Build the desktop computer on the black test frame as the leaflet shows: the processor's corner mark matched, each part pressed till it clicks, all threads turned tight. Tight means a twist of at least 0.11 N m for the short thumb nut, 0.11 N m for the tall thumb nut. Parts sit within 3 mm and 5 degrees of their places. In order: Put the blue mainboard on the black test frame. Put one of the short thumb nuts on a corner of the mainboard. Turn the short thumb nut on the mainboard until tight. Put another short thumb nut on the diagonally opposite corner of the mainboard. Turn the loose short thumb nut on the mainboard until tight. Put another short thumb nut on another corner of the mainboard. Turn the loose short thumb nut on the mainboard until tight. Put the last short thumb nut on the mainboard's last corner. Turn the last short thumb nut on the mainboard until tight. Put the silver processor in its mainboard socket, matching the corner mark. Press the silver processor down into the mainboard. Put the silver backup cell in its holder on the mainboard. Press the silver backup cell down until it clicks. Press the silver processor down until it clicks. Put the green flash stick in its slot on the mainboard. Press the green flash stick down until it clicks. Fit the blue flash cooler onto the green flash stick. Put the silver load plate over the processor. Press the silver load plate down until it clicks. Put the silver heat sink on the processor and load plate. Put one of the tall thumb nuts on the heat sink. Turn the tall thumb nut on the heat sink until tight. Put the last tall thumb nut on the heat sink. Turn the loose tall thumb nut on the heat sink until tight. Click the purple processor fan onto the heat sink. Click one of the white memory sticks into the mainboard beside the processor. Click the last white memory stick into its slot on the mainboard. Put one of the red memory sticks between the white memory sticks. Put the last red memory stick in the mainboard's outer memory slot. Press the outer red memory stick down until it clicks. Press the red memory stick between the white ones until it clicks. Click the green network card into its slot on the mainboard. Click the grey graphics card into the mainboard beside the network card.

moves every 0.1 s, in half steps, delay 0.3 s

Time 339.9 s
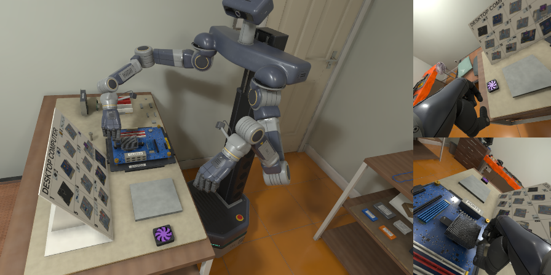C536 R424679475500600500535500406009t519530607i518565608m506544574r490541566l478539560e438616570 L522653394500600500581500558003t518467607i518439608m506457574r490460566l479461559e591659427

R521498464
R528498492e499494498
R522498517
R514498524
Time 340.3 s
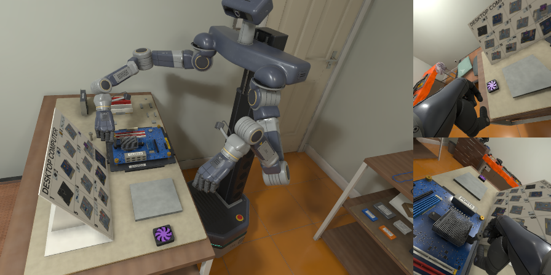C536 R421679470500600500535500406009t518530607i518564608m506544574r490541566l478539560e437617564 L522653394500600500581500558003t518467607i518439608m506457574r490460566l479461559e591659427

R509498518t503501499
R505498509t502501499
hold
hold
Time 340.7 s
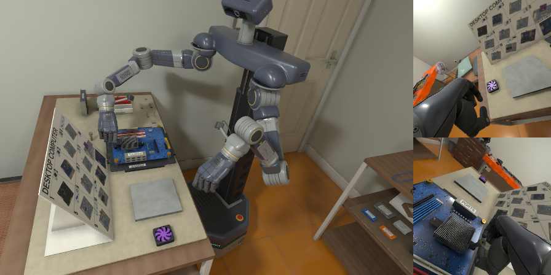C536 R424679473500600500535500406009t517529607i518564608m506544574r490541566l478539560e437616568 L522653394500600500581500558003t518467607i518439608m506457574r490460566l479461559e591659427

hold
hold
hold
R511500507
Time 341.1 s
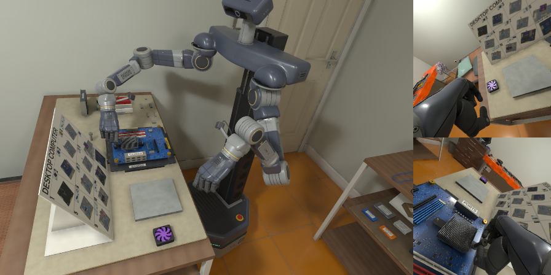C536 R424679473500600500535500406009t518530606i518564608m506544574r490541566l478539560e437616569 L522653394500600500581500558003t518467607i518439608m506457574r490460566l479461559e591659427

R520500514
R511498522
R494498525
R484498508
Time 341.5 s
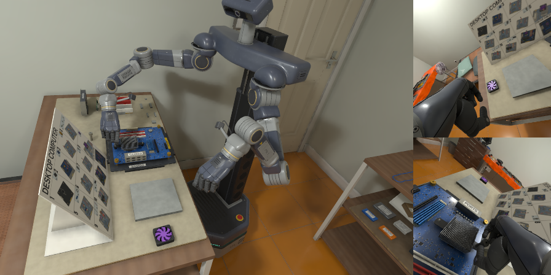C536 R426679474500600500535500406009t518530606i518564608m506544574r490541566l478539560e438616571 L522653394500600500581500558003t518467607i518439608m506457574r490460566l479461559e591659427

R478500490e497498479
R468500489
R459498494i500499500
R480500479
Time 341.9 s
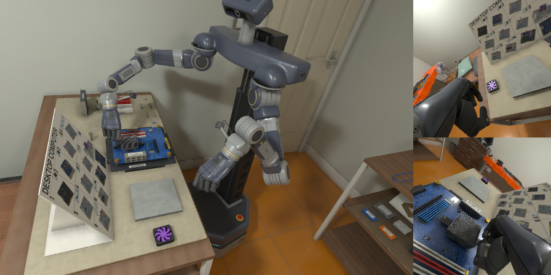C536 R425679476500600500535500406009t518530606i518565608m506544574r490541566l478539560e438616571 L522653394500600500581500558003t518467607i518439608m506457574r490460566l479461559e591659427

R511500461i501496499
R526498477i500499499
R529498506e499492510
R535498512
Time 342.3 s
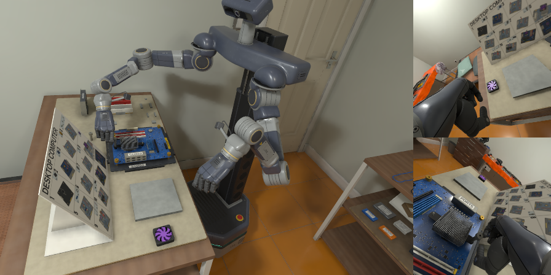C536 R421679470500600500535500406009t518530606i518564608m506544574r490541566l478539560e437617565 L521653394500600500581500558003t518467607i518439608m506457574r490460566l479461559e591659427

R538498510
R523498523
R494498541
R478498525i500500501
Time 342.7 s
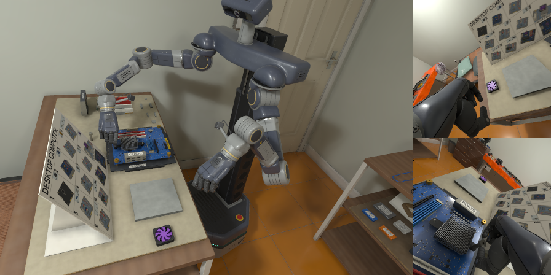C536 R426679472500600500535500406010t517528607i518564607m506544574r490541566l478539560e437616568 L521653394500600500581500558003t518467607i518439608m506457574r490460566l479461559e591659427

R475500497
R466500490e497496479
R454498490i499502501
R470500474i499500500
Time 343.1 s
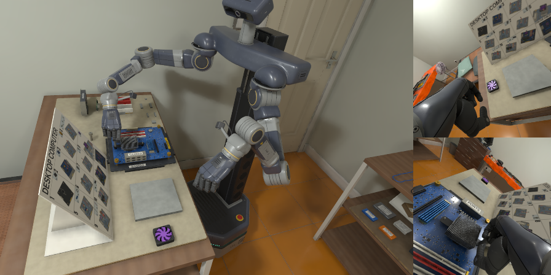C536 R425679476501600500536500407008t518530606i519562607m506544574r490541566l478539560e438617571 L522653394500600500581500558003t518467607i518439608m506457574r490460566l479461559e591659427

R504502460i500496498
R526498477
R530496508
R534496514
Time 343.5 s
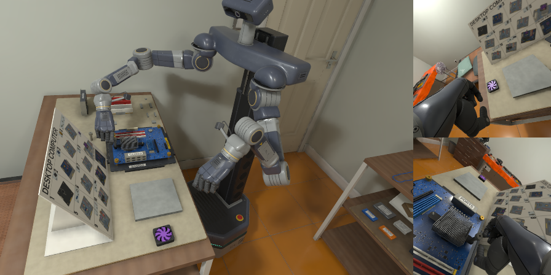C536 R420680470500600500535500406009t518530606i518565608m506544574r490541566l478539560e437617565 L521653394500600501581500558003t518467607i518439608m506457574r490460566l479461559e591660427

R538498510e500494512
R521498523e502492522
R492498542
R477500528t500501500
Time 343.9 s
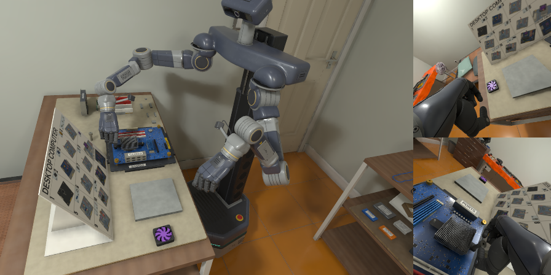C536 R426679472500600500535500406012t517527607i518564607m506544574r490541566l478539560e437616568 L522653394500600500581500558003t518467607i518439608m506457574r490460566l479461559e591660427

R476500498
R466498490
R456498489i499501501
R473500474
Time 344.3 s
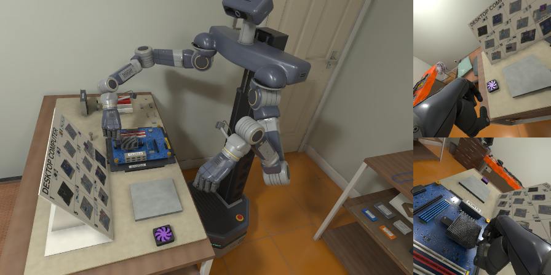C536 R425679476501600500536500407008t518530606i518563607m506544574r490541566l478539560e438616571 L522653394500600500581500558003t518467607i518439608m506457574r490460566l479461559e591659427

R507500461i500496499e496494463
R526498477
R529496506
R533496513
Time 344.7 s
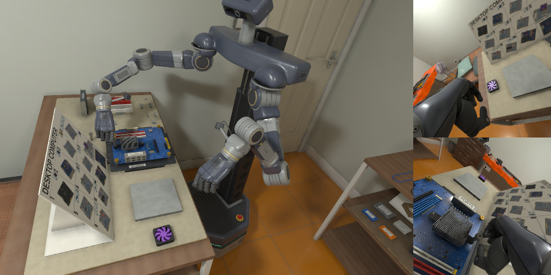C536 R421679470500600500535500406009t518530606i518565608m506544574r490541566l478539560e437616565 L521653394500600501581500558003t518467607i518439608m506457574r490460566l479461559e591659427

R538498510
R522500524t504503499
R495500543t503504498e504498535
R479498527t501501499
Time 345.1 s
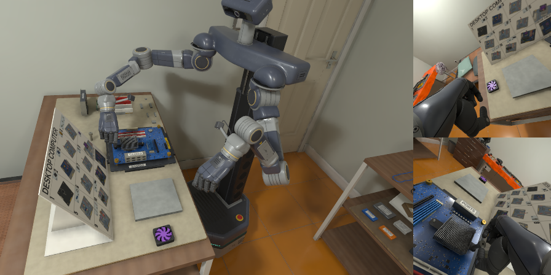C536 R426679472500600500535500406012t516527608i518564608m506544574r490541566l478539560e437616568 L522653394500600500581500558003t518467607i518439608m506457574r490460566l479461559e591660427

R475498497
R466500490500502500500t499499501
R457498491
R474500476t499500500
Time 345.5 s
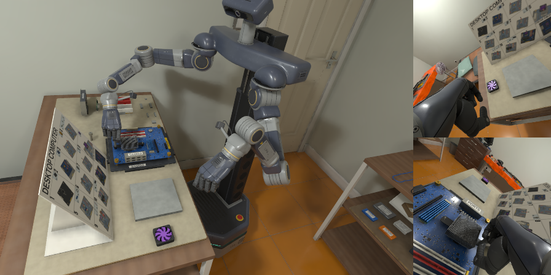C536 R425679476500600500536500407008t518530606i518564607m506544574r490541566l478539560e438616571 L522653394500600500581500558003t518467607i518439608m506457574r490460566l479461559e591659427

R507500461
R526498477
R529496506e499492510
R533498513t501500500e500488519
